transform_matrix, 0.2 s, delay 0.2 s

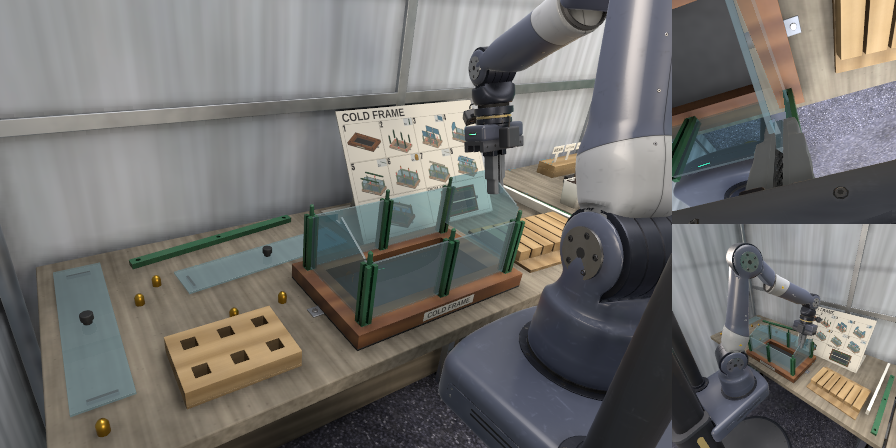R 363 -137 183, -30 0 -95, 0 -100 0, 3. Base. Camera -154 569 504, 74 -49 -46, -53 -85 6
matrix: 0.955 -0.002 -0.298 0.363 -0.002 -1.000 0.002 -0.137 -0.298 -0.002 -0.955 0.183; gripper: 0.003
base: 0.000 0.000 0.000

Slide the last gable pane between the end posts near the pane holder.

matrix: 0.955 -0.002 -0.295 0.363 -0.002 -1.000 0.002 -0.137 -0.295 -0.001 -0.955 0.157; gripper: 0.000
